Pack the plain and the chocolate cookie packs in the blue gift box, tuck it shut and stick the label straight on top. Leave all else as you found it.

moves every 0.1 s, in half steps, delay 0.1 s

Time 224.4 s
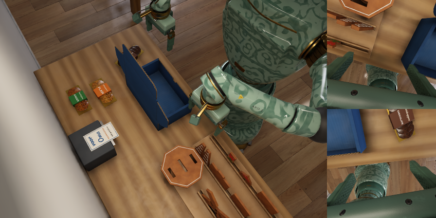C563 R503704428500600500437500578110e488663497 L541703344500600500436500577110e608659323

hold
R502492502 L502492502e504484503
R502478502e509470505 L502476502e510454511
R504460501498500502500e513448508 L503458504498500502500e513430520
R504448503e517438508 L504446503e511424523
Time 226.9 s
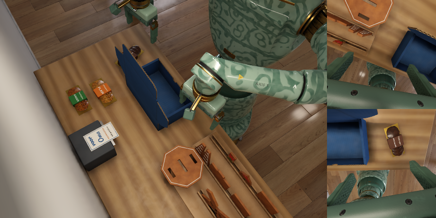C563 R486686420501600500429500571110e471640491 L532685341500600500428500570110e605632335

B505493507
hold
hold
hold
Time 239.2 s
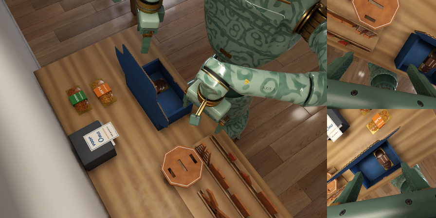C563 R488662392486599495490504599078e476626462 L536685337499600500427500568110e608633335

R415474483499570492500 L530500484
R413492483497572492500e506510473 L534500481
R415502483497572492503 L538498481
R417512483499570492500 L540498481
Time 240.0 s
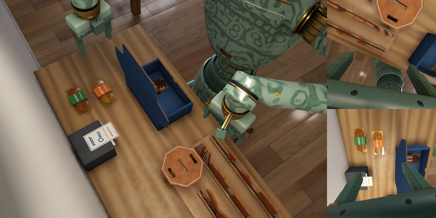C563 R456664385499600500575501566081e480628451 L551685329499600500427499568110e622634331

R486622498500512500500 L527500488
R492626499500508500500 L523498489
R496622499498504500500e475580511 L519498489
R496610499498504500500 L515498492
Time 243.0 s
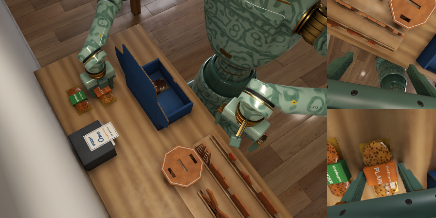C563 R450732387500600500583500557065e471669456 L558685325499600500427500568110e630636330

R500500502
R500500502500500500497
R502498500
R502498500500500500497
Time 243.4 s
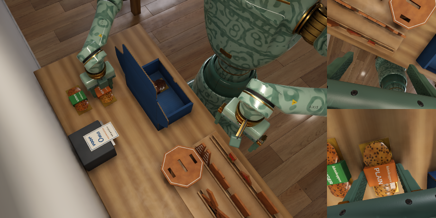C563 R450732387500600501583500556059e471669456 L558685325499600500427500568110e630636330

hold
hold
R500498502498500500497
hold
hold
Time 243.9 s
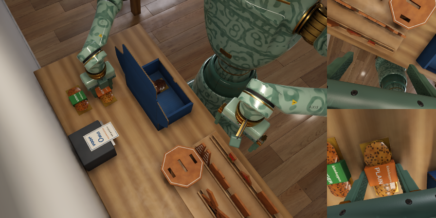C563 R450732387500600500582500557055e471669456 L558685325499600500427500568110e630636330

hold
R500486500
R500470500
R502444502
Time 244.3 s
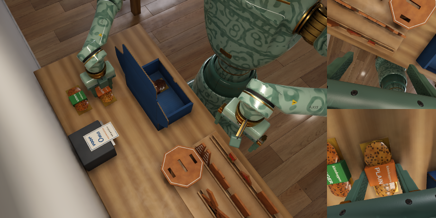C563 R450731387500600500582500557054e471669456 L558685325499600500427500568110e630636330

R502422502502498500500
R504398499502496500500
R508384499500494500500e500442498
R512376498500492500500
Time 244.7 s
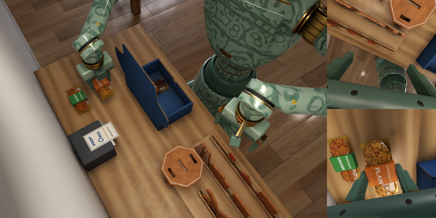C563 R450715387500600500582500558054e470660457 L558685325499600500427500568110e630636330

R514376500500492500500
R516374498500490500500
R518376498502488500500
R520376497502486500500
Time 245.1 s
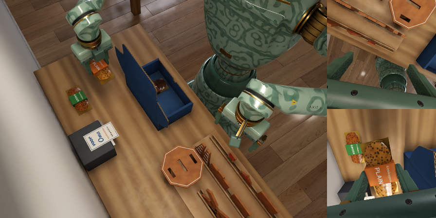C563 R453689387500600499578501563054e472645456 L558685325499600500427500568110e630636330

R520378495502486500500
R522388495500484500500
R531402494500478500500
R549434491500466500500
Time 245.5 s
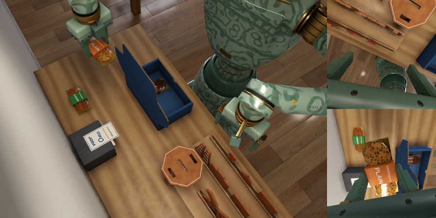C563 R458663385500600500571500571054e480629451 L558685325499600500427500568110e630636330

R569466487500452500500
R587486484502438500500
R596494481502432500500
R602500480500428500500e509498489
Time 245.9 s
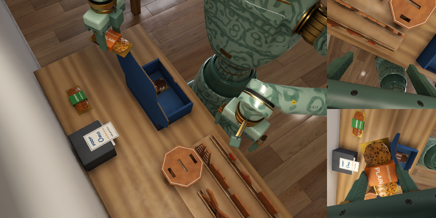C563 R471654382500600500543500590054e485622450 L558685325499600500427500568110e630636330

R600500480500428500500e512500484
R598500481500428498500
R600502480500430498500
R592510481500436498500
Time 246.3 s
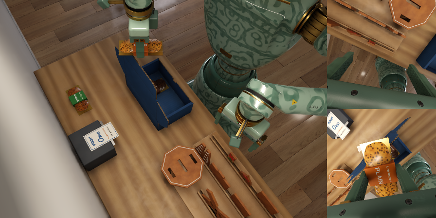C563 R492654378500600500490500600054e488621446 L558685325499600500427500568110e630635330

R579522485500446500500
R553554491500462500500
R530582496500480498500
R512606498500492498500e465572493
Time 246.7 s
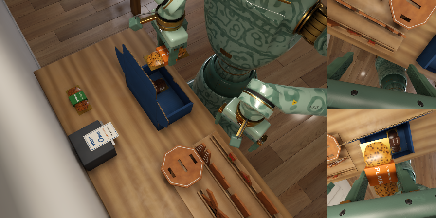C563 R509660374499600500452499588054e490623442 L559685325499600500427500568110e630635330

R506618501500496498500e465582493
R504622501e471580494
R504618501500498500500e479576495
R506606501500496500500
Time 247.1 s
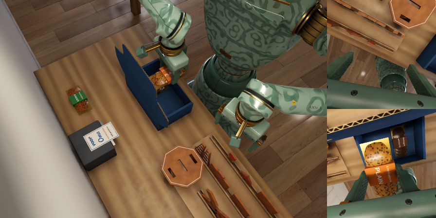C563 R511685374500600500448500585054e484639440 L558685325499600500427500568110e630636330

R506592501
R502564500
R500538500
R502516502
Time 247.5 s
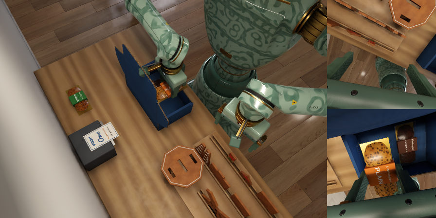C563 R511705373500600501447499585054e482651439 L558685325499600500427500568110e630636330

hold
hold
hold
R496506499
R489518495
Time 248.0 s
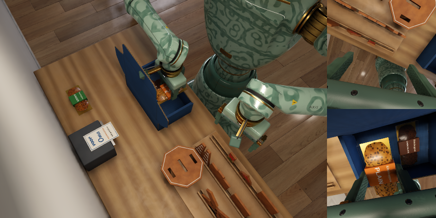C563 R511707373500600501447499585054e482653439 L558685325499600500427500568110e630635330

R485538492
R483556490
R489568493498498500500
R496572499
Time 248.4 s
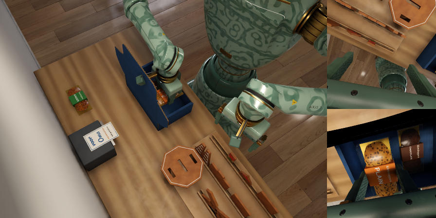C563 R508715372500600501447499585054e482657439 L558685325499600500427500568110e630636330

R500562502
R500548500e502536500
R502532500
R502522502500500500518
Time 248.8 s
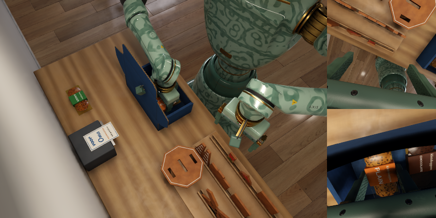C563 R508728371500600500446500584054e482665439 L558685325499600500427500568110e630636330

R500510502
hold
hold
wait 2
R502490500
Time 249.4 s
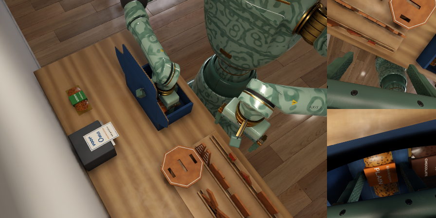C563 R508731372500600500446500584072e482668438 L558685325499600500427500568110e630636330

R500478500
R500456502
R500438502
R504418503
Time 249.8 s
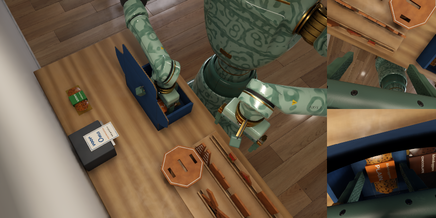C563 R508727371500600500446500584072e482665439 L558685325499600500427500568110e630636330

R511410507
R518418514
R522434517
R520456515
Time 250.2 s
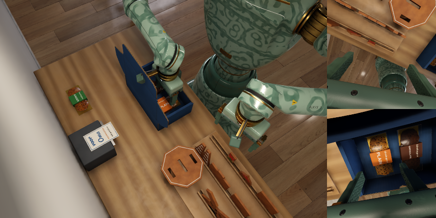C563 R510709373500600500446500584072e481654439 L558685325499600500427500568110e630636330

R513474508e502492500
R509488505
hold
hold
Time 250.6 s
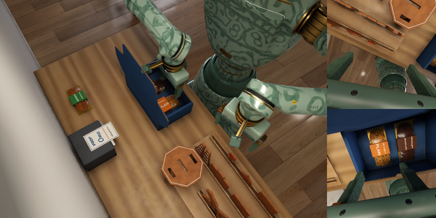C563 R513702375500600500446500584072e481650440 L558685325499600500427500568110e630635330

hold
B499503498
B497510493
B494521485
B492531478
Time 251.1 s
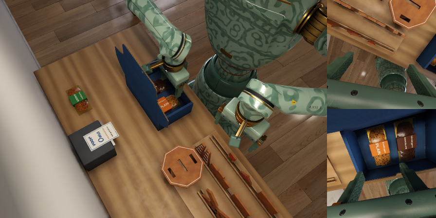C563 R514703375500600500447500585072e483650440 L558685324500600500428500569110e631635329

B490538472
B489542469
B489544468
B490542470
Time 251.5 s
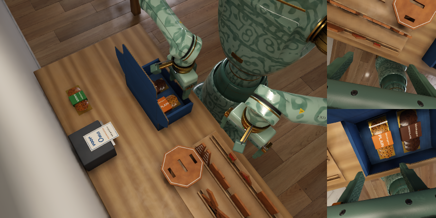C563 R521703374500600500453500588072e495650441 L562685320499600500433500574110e634635320

B491536474
B492528479
B495518486
hold
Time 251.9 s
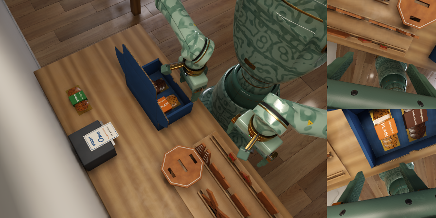C563 R529703372500600500460500592072e508650442 L565685315499600500439500579110e637635309

hold
hold
hold
hold
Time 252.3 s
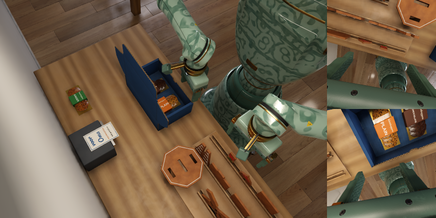C563 R529703372500600500461500592072e509650442 L565685315499600500440500580110e637635308

hold
hold
hold
hold
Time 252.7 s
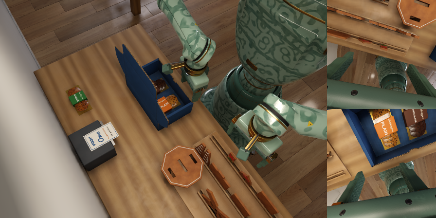C563 R529703372500600500461500592072e509650442 L565685315499600500440500580110e637635308

R493490505500506500500 L494500503500504502500
R481478511500512498494 L486500504501510506492
R464460517500522498500 L473500508501520510500
R449442525498532498489 L461500511502530516490
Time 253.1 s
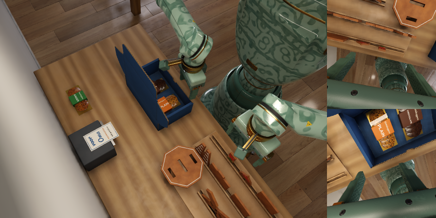C563 R526700374501600500467500594066e508649443 L563685315497600500444498583102e636636308

R434426533497544496500 L448502517505542522500
R422414537499552494494 L438502520506550527491
R418410537499554494500 L432502521504554530500
R418410537499554494493 L432502521504554532490
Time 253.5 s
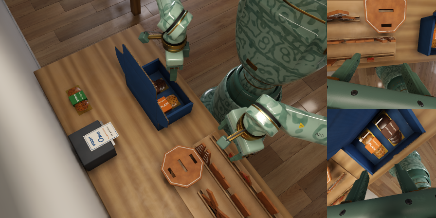C563 R512683381504600498500502600053e506642452 L551685319482598507475488596083e632642307

R419412539499552496500 L434500521506556531500
R419414539499552496494 L436500521506556531491
R418418537499554496500 L438500522506556531500
R415428540499556496500 L438500522504554532490
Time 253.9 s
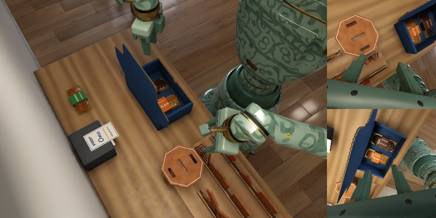C563 R494664389507600495539502592040e506632459 L537686323467592522519483597064e626651307

R409458543497560494500 L438500522504554530500
R405494543497560494500 L436500523504556530491
R420538537499550496500 L437500525504554530500
R445566526500536498500e475550522 L440502522506552529495
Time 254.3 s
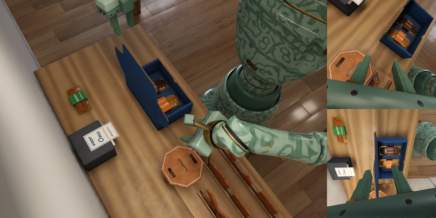C563 R475658398508599490574501567040e508628461 L524686328461582541559488580045e616659311

R466582517500522500500 L448504519505546525500
R481584509500512500500 L458508516503536520500
R491564505500508500500 L473510512500524514500
R496538503 L487510508499514510500
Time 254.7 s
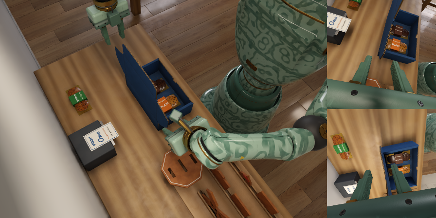C563 R468676401508599489584499555040e503639466 L513687332463574556582497557040e602663319

R500516502 L494506503
hold
hold
L502498500500500500500
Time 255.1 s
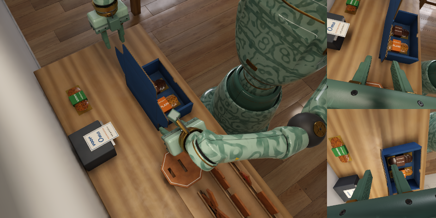C563 R467679402508599489584500554040e502642467 L512689332463573557584500554040e599664321

hold
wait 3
L502498502
L502496502
hold
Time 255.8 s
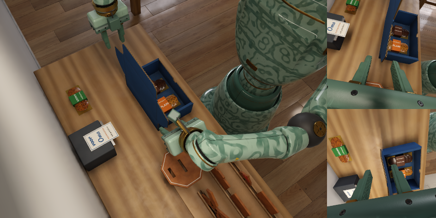C563 R468679402508599489584500554040e502642467 L512689332464573557584500554040e599664321

L502498502
hold
hold
R504510499 L499508508
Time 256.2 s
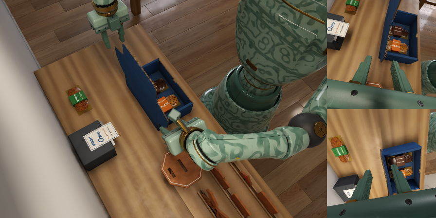C563 R468679402508599489584500554040e502642467 L512688333463573557584500554040e600664321

R506524497498500500494 L494520517500500500495
R510542497 L490534530
R512550496500500500486 L487540536500500500486e501520506
R510544497 L488536530
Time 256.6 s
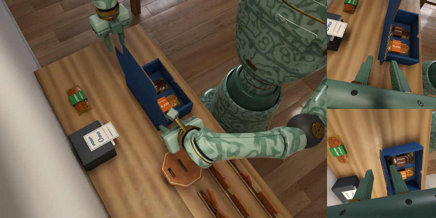C563 R469684401507599488584500554034e501645468 L511693336464573557584500554035e599667321

R508530497 L491524521
R504516497 L495512511
R502504500500500500476 L499504506500500500476
hold
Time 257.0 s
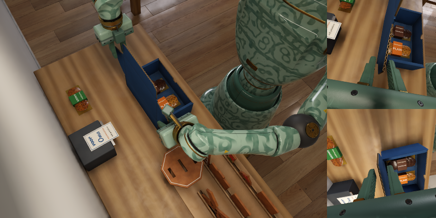C563 R470691400507599489584500554024e500649469 L508699341464573557584500554024e598669323

hold
hold
L502498502500498500500
R502498502498504500500 L504498501500494500500
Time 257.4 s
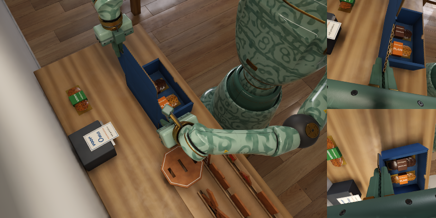C563 R470692400508599489584500554002e500649469 L508699341463573557584500554002e599669323

R504498501498512500500 L504498503500488500500
R508498503498526500500 L509500507500476500500
R513498506498540500500e494518519 L512500511500460500500
R519498508498552500500 L516500516500448498500
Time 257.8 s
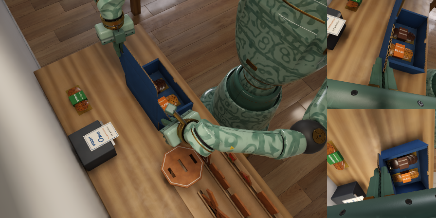C563 R471692401506599488591500542002e500650471 L509699341455573551576501566002e603671319

R521498505500560500500 L517500518502442498500
R523498503500564498500 L515500522502438498500
R522498501498564498500 L511500525500438498500
R522498499498564500500 L508500527500438498500
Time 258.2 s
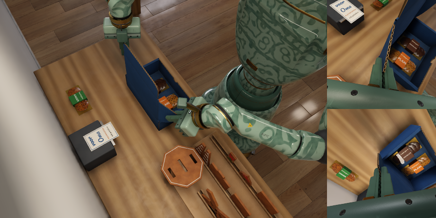C563 R475692402500599486600500499002e499653475 L512699345437573527540501592002e615670312

R522498495500564500500 L506500527501440496500
R521498491500562500500 L501500526501440496500
R523500489498562500500 L499500524499438496500
R520500487498562500500 L496502527499440496500
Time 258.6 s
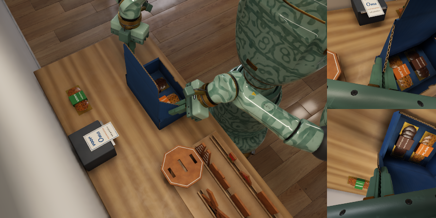C563 R479691401494599488589500454002e499655476 L513698349431572496494500600002e613666313

R518498485498560500500 L494502527500442498500
R516498484498554500500 L491502523500448498500
R514500486500544500500 L491502521501456496500
R511500488500530500500e502508482 L492502515501472496500
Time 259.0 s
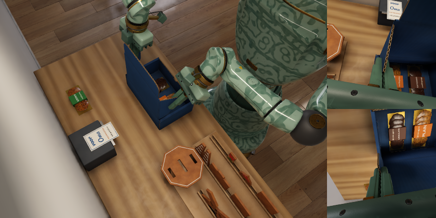C563 R482692399489599492560500420002e499656473 L512698354439572467452500588002e599660321

R507500493498516502500 L496502513500488500500
R512502498493504509500 L502506512495498507500
R519506504488498516500 L508510513490502513500
R526512511483496524500e498520545 L512516515485502520500
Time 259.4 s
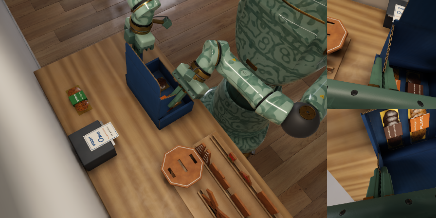C563 R484692398483598490550500413002e499658472 L512699355440568458442499581002e594659326

R528518512480496529500e499518553 L514520514481502527500
R530522512478496531500e501512554 L514524516480504529500
R530524512478496531500e503506550 L514526514478504529500
R528526510480496531500e502500546 L512526513480502529500
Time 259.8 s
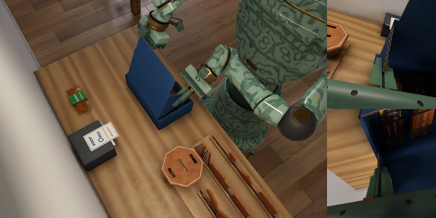C563 R488696402460589476549499413002e499661483 L515702357427546449442498582002e595665326

R525528509482494529500e503494536 L510526513479502527500
R521522505487494522500e503476520 L506522511485502520500
R516516502492496513500e501464508 L503516508490502513500
R512510498497496506500e500472502 L501512506
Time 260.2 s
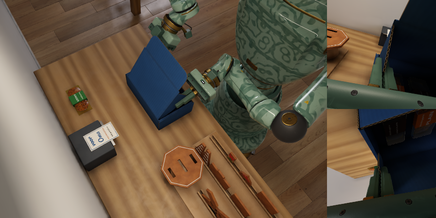C563 R492700404443574465550498413002e500660491 L518706359420522444442497582002e594675328

hold
hold
hold
R503502496502494498518 L501506504497506494500
R505500495 L500506502495510495500
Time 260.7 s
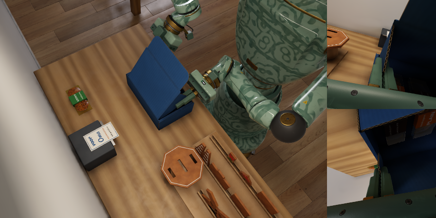C563 R493701404441572464550498413002e500656492 L518707359420520444442497582002e594676329

R510494499 L502506502495510495500
R515482508 L502504500497506492500
R531464522 L500504500499504494500
R543448535504498499504
